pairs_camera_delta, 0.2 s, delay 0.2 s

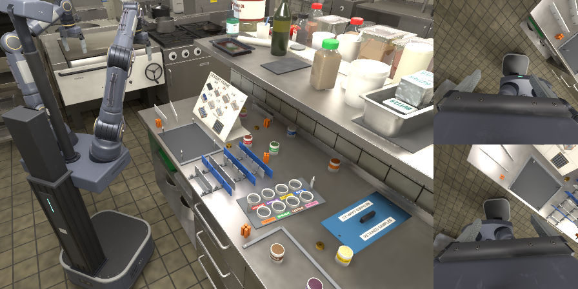R -394 -447 1497, 0 81 59, 94 20 -28, 110. L -772 -519 1608, 0 81 59, 94 20 -28, 110. Base. Camera 1009, 0 -81 -59

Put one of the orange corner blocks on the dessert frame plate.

R: position x=+0 y=+0 z=+0 rotation rx=-0.1 ry=+0.1 rz=-0.1 | L: position x=+0 y=+0 z=+0 rotation rx=-0.1 ry=+0.0 rz=+0.0 | base forward=-12 left=-29 turn_left=+2.8
